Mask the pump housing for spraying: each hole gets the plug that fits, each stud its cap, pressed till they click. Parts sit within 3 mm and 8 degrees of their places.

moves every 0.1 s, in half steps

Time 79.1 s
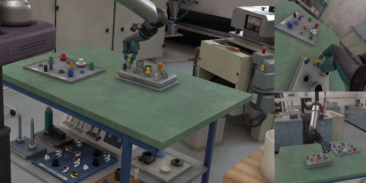C521 R499634699495600500429497570000t515536624i516557625m507545563r490543556l478542551e461540638

R499496498t500502499i500498499
R499498498t500498500i500502500
Rt500496500i499503500
Rt500496500i499504500
hold
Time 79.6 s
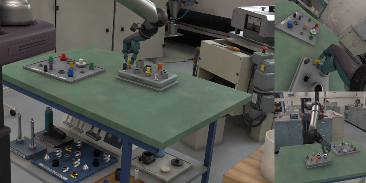C521 R499634699495600500429497570006t515532624i516560625m507545563r490543556l478542551e461540638

Ri499503500m500498503r500498504l501498502
Ri500502500m500499504r500499504l500499503
R499500496t500499500i500502500m500499508r500498507l501498506
R499498496t500497500i500503500m500501505l500499504
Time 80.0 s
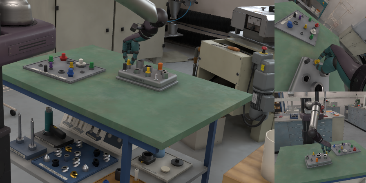C521 R499634699495600500429497570008t515530624i515564625m507543569r490541562l479540556e461540638

R499492496m500500503r500499505
R497476499m499500502r500500502l500500502
R492452500m499500502r500500502
R472436504m500500502
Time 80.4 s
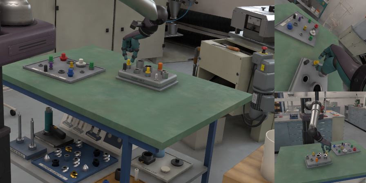C521 R499630699495600500429497570011t515528624i515566625m506544572r490540565l478539558e460538639

R433442514m500500502l500500501
R394462522502500499500m500500502
R365484529m500500502
R351500532l501500501
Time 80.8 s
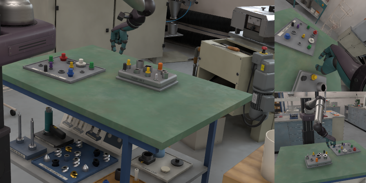C521 R483624703495600501429496570011t515528624i515566625m506543574r490540566l478539559e450526642

R347506533
R347510533501500497500
R347512533
R347512533
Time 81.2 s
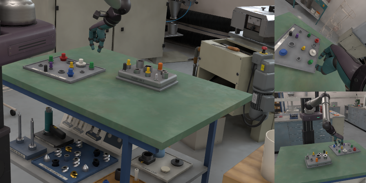C521 R460626709497600501429497570011t515528624i515566625m506543574r490540566l479539560e435520646

R347512533
R347510533502500499500
R349510532
R353510531
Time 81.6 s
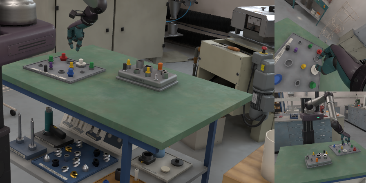C521 R436628715497600502429497570011t515528624i515566625m506543574r490540566l479539560e421517648

R363510530
R378512525502500499500
R398514521
R421518516
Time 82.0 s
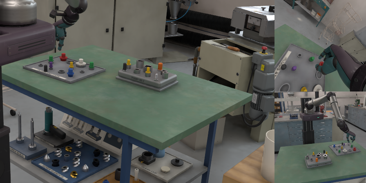C521 R418630720497600502429497570011t515528624i515566625m506543574r490540566l479539560e411517648

R449524510
R472524504
R489520499
hold
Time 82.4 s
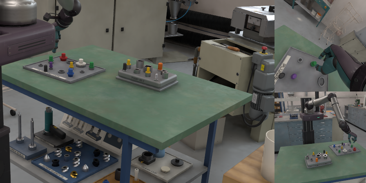C521 R413634721497600502429497570011t515528624i515566625m506543574r490540566l479539560e408520649

R499504496
hold
R501500497
hold
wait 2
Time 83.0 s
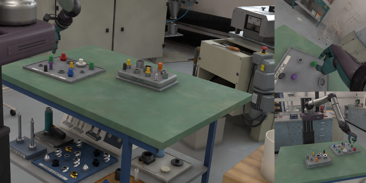C521 R413634721497600502429497570011t515528624i515566625m506543574r490540566l479539560e408520649

R501502497
R501512497
R501526497
R501536497
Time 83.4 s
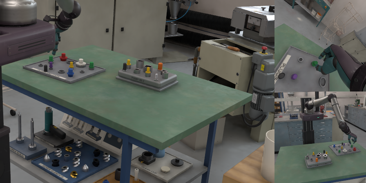C521 R413637721497600502429497570011t515528624i515566625m506543574r490540566l479539560e408522649

R501538497t500504500i500496500
R501532497
R501522496i500496500
R501512497t500503500i500495500
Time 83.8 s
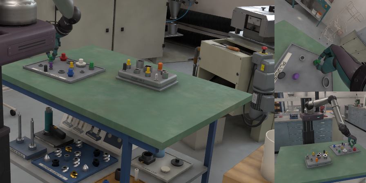C521 R413642721497600502429497570006t515532624i515562625m506543574r490540566l479539560e409526650

hold
Rt500501500
Rt501504499i501495498m500500499
Rt501510497i502489496m500500497r500500497l500500497
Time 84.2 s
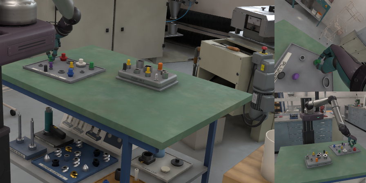C521 R413642721497600502429497570004t515532624i516559625m506544574r490540566l479539559e409527651

Rt502516495i503484494
Rm500500497r500500497
Rt502516495i503484494m500500497r500500497l501500498
R501496496m500500497r500500497l501501498
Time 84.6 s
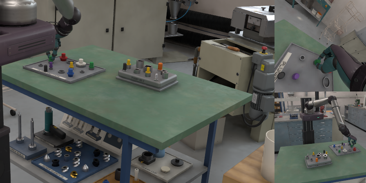C521 R413642721497600502429497570002t515533624i517558625m507544570r490540562l479540556e409527651

R501492496m500500497r500500497l501501498
R503478495m500500497r500500497l500500498
R507454496
R524438488m500500497r500501497l500500498
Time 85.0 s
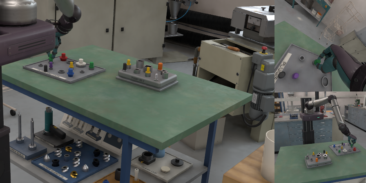C521 R413639721497600502429496570002t515533624i518558625m507544566r490540559l479540553e409525650

R558436478
R593448463
R620462455m500501498r499501499l500501499
R629472450
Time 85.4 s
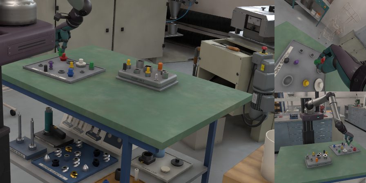C521 R427631716498600503429496570003t515533624i518558625m507544564r490541557l479541552e413517648

R633478448
R635482448r500502499l500501499
R635482448
R637484447
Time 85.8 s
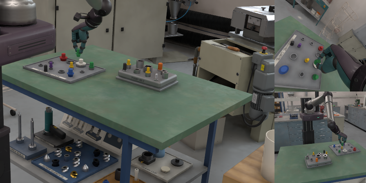C521 R447628708497600503429496570003t515533624i518558625m507545563r490543556l478542551e424516647

R637482447
R637484447
R637484447
R635484448
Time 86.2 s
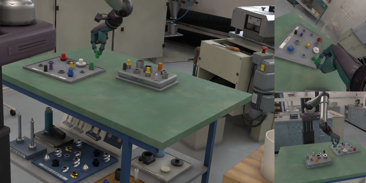C521 R468626700497600503429496570003t515533624i518558625m507545563r490543556l478542551e436517645

R635482448
R635482448
R635482448
R631484449
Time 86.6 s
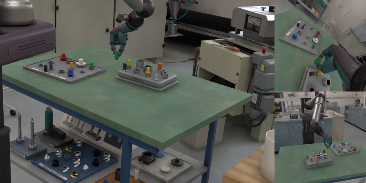C521 R489623692497600503429496570003t515533624i518558625m507545563r490543556l478542551e448520642

R621488452
R606496457
R584510466
R559524475
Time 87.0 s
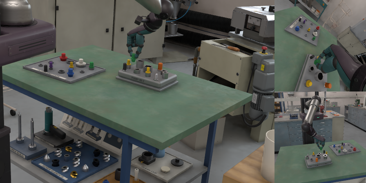C521 R505623686497600502429496570003t515533624i518558625m507545563r490543556l478542551e460526637

R535530485
R516530491
R505520494
R499512498
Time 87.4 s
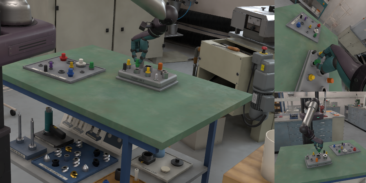C521 R508628685497600502429496570003t515533624i518558625m507545563r490543556l478542551e464531636

hold
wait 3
R499500498
R498504501501500497500
R499508503
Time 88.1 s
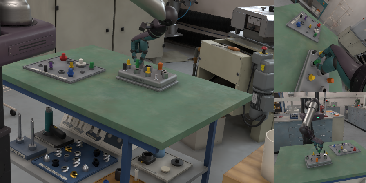C521 R508628685498600503429496570003t515533624i518558625m507545563r490543556l478542551e464532636

R498510501
R500512500
R499514498
R499514498
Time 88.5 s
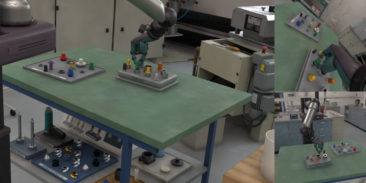C521 R508630685498600503429497570003t515533624i518558625m507545563r490543556l478542551e464533636

R499514498
hold
R499506498
hold
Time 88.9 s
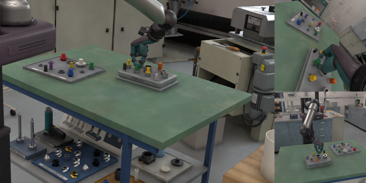C521 R508632685498600503429497570003t515533624i518558625m507545563r490543556l478542551e464534636

hold
hold
Rt502517494i501483493
R499506498t502518494i501482493
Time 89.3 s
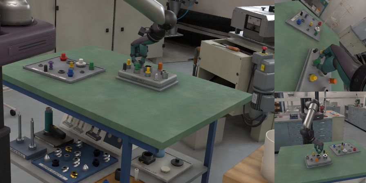C521 R508633685498600503429497570003t515533624i517558625m507545563r490543556l478542551e464535636

R499518498
R499526498
R499532498
R499534498
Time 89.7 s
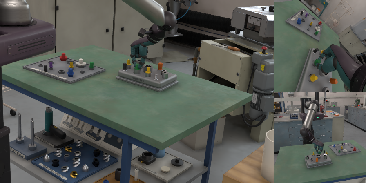C521 R508634685498600503429497570003t515533624i516558625m507545563r490543556l478542551e465536636

R499534498
R501520497
R501508497
R501498497
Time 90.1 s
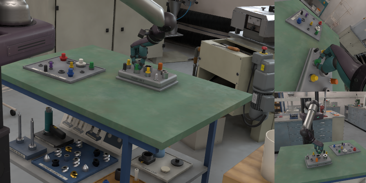C521 R508634685498600503429496570003t515533624i516558625m507545563r490543556l478542551e465537636

R499490498
R499488498
hold
R499490498
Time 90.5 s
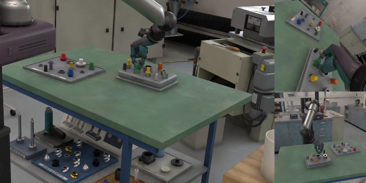C521 R508634685498600503429497570003t515533624i516558625m507545563r490543556l478542551e464535636

hold
hold
Rt501511496i502489496
R499496498t500502499i500498499
R499498498t500498500i500502500
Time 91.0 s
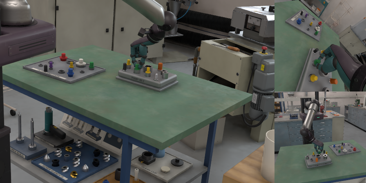C521 R508633685498600503429497570005t515532624i516559625m507545563r490543556l478542551e464535636

R501500497t500497500i499504500
Rt500496500i499504500
hold
Rt500499500i500503500m500498503r500498504l500498504
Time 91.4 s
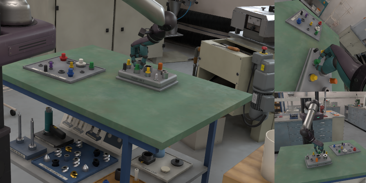C521 R508634685498600503429497570011t515528624i515563625m507545563r490543556l478542551e464535636

Rm500499507r500499504l500499503
Ri500502500m500500506r500498507l501498506
R497496499m500500503r500500504l500500503
R497492499m500500502r500500503l500500503
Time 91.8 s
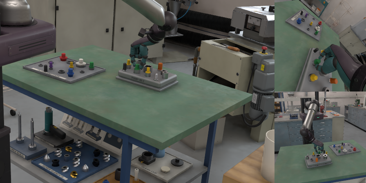C521 R508634685498600503429497570011t515528624i515566625m507543569r490541563l478540557e464535636

R497478499m500500502r500500502l500500502
R493454498r500500502
R475438499t500502500i500498500m499500504r500499502l501499502
R435442501t501507499i501494499m500500501r500499500l501499500
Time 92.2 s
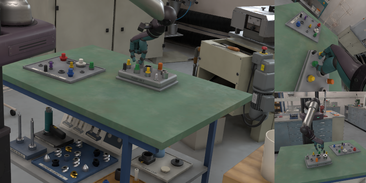C521 R507627685498600503429497570009t515529624i515565625m506543573r490541565l479539559e463531636

R397460505t500500501i500499500m500500502r500499501l501499501
R368484505t500498500m500500502r500500501
R355500505l500500501
R351508504
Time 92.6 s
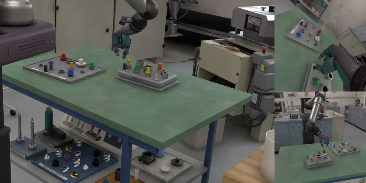C521 R487624687499600503429497570010t515529624i516564625m506543574r490540566l479539560e450519641

R351510504
R351512504
R351512504
R351512504
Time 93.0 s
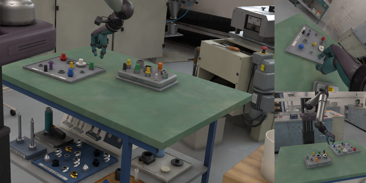C521 R464627689499600503429497570010t515529624i515564625m506543575r490540566l479539560e436512643

R351512504
R351512504
R353512506
R355512505
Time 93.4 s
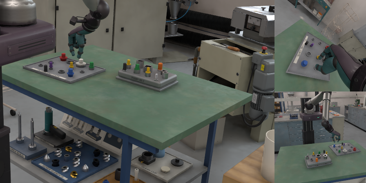C521 R441629690499600503429497570010t515529624i515564625m506543575r490540566l479539560e424507643

R359512504499500503500
R367512503
R382514503
R400516502
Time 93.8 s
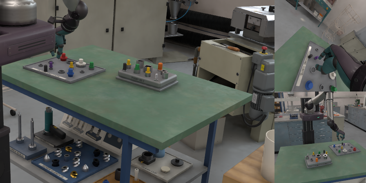C521 R421631692498600502429497570010t515529624i515564625m506543575r490540566l479539560e413505643

R423520501
R449524499
R474524498
R491520499
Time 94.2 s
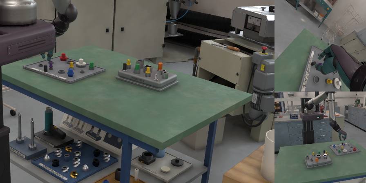C521 R413635692498600502429497570010t515529624i515564625m506543575r490540566l479539560e409506643

hold
hold
hold
hold
R499504498
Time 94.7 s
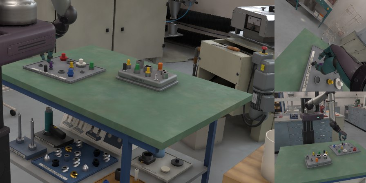C521 R413636692498600502429497570010t515529624i515564625m506543575r490540566l479539560e409507644

R499514498
R499526498
R501536497
R501538497t500504500i500496500
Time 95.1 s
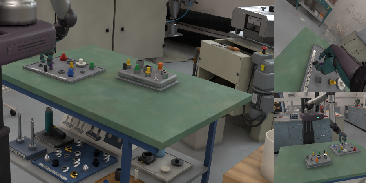C521 R413640692498600502429497570010t515529624i515564625m506543575r490540566l479539560e409510645

R501532497
R501522496t500504500i500495500
R499512498t500503500i500495500
Rt500503500i501495500
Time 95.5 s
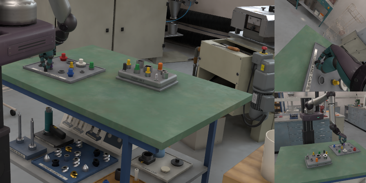C521 R413643692497600502429497570004t515533624i516559626m506543575r490540566l479539560e410513647

Ri501495498m500500499
Rt501510497i502490496m500500497r500500497l500500498
Rt502516494i503484493l501500497
Rm500500497r500500497
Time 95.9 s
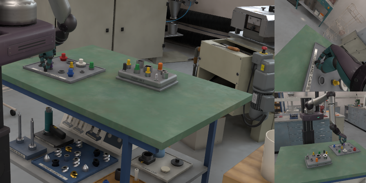C521 R413644693498600502429497570001t515534624i517557625m506543572r490540563l479539557e410514647

Rt502516495m500500497r500500497l501501497
R501500496i502484494m500500497r500500497
R501496496t501514496i501486495m500500497r500500497l500500498
R501492496t502515495m500500497r500500497l500500498
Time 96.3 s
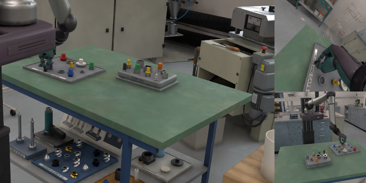C521 R413644692498600502429497570001t515534624i516558625m506543568r490540560l479539555e410514647

R503478497t502514496m500500497l500500498
R510456497t501509497i501491497m500500497r500501497l500501498
R527438494t501506498i501493498m500500497l500501498
R562438485502502499500m500501498
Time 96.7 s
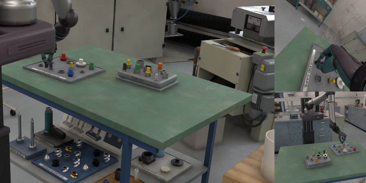C521 R415637692498600502429497570002t515533624i516558625m507544565r490541557l479541552e410510645

R600450477500504500500i501493498r499502499l500501499
R627464471m500501499
R639474469500504500500
R643482468500504500500
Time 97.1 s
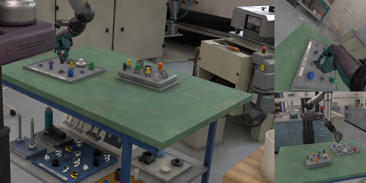C521 R433632688498600503430497572003t515533624i516558625m507545564r490543556l478541551e418506643

R643484468500504500500
R644486466500504500500
R645484468500504500500
R645484468500506500500
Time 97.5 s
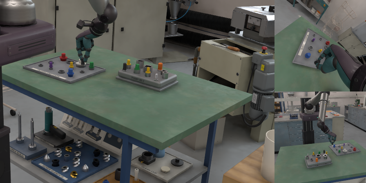C521 R455630683498600503432496573003t515533624i516558625m507545563r490543556l478541551e430507642

R645484468
R643486468500506500500
R644486466
R645484468500504500500
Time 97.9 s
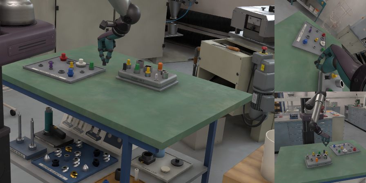C521 R477627678498600503434496575003t515533624i516558625m507545563r490543556l478541551e443511640

R645484468500504500500
R643484468500504500500
R642486466500506500500
R641486467
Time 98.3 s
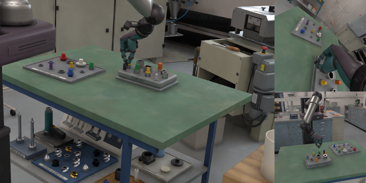C521 R500625673498600503436496577003t515533624i516558625m507545563r490543556l478541551e456517637

R637486468500504500500
R629488471500504500500
R615490473500504500500
R597498476t501508498i501492497
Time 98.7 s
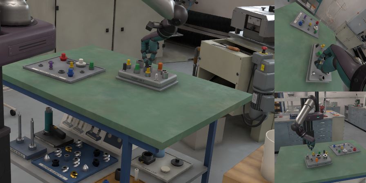C521 R519624669497600503437496578003t515533624i516558625m507545563r490543556l478541551e468525631

R574506481t501507499i501493498
R546516488501502497500
R523520493t501507498
R508518498
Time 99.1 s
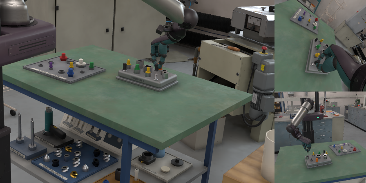C521 R527626667498600503438496578003t515533624i516558625m507545563r490543556l478541551e475531627

R502510499500502500500
hold
hold
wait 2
R497502499
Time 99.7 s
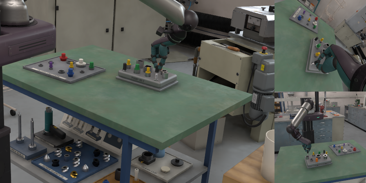C521 R527627667498600503439496579003t515533624i516558625m507545563r490543556l478541551e475533626

R498504501498500501500
R499508503
R499510503
R498512501
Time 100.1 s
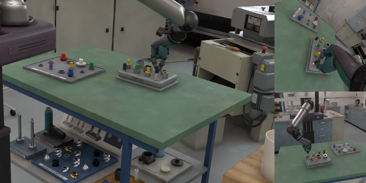C521 R527628668497600502439497579003t515533624i516558625m507545563r490543556l478541551e475534626

R497512499
R497512499
R499512498
R499508498
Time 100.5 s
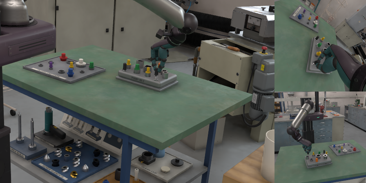C521 R527630668497600502439497579003t515533624i516558625m507545563r490543556l478541551e476536626

hold
hold
R497500499
hold
